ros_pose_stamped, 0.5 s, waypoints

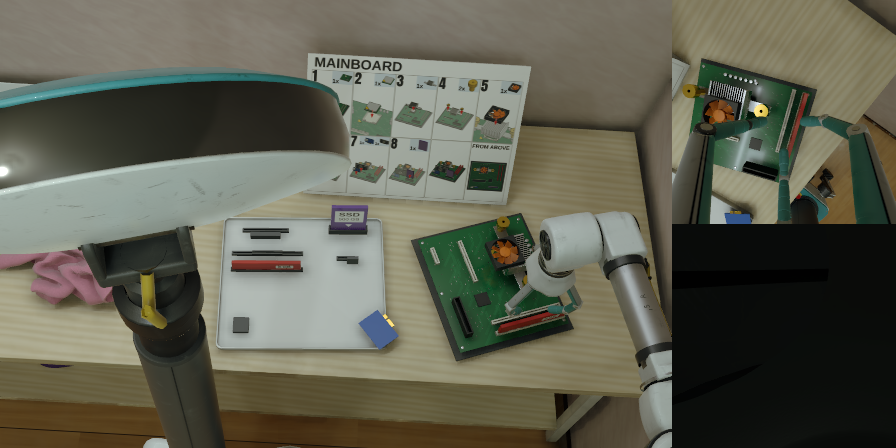R 521 -445 95, 12 -5 -99, -98 -19 -10, 56, tips 0 -35 199, 30 18 199, -29 17 199. Base. Camera -144 -150 1472, 48 6 -88, 17 -99 3
pose: {position: {x: 0.5212, y: -0.4446, z: 0.0953}, orientation: {x: -0.770, y: 0.635, z: -0.061, w: 0.017}}
gripper: {position: 0.0565}
thumb: {thumb_x: 0.0000, thumb_y: -0.0352, thumb_z: 0.1992}
index: {index_x: 0.0301, index_y: 0.0175, index_z: 0.1995}
middle: {middle_x: -0.0293, middle_y: 0.0170, middle_z: 0.1994}
base: {forward: 0.0000, left: 0.0000, turn_left: 0.000}

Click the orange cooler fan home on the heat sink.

pose: {position: {x: 0.5811, y: -0.4090, z: 0.1210}, orientation: {x: -0.455, y: 0.878, z: -0.110, w: 0.101}}
gripper: {position: 0.0820}
thumb: {thumb_x: 0.0000, thumb_y: -0.0466, thumb_z: 0.1991}
index: {index_x: 0.0411, index_y: 0.0235, index_z: 0.1995}
middle: {middle_x: -0.0405, middle_y: 0.0233, middle_z: 0.1994}
base: {forward: -0.0001, left: -0.0001, turn_left: 0.000}
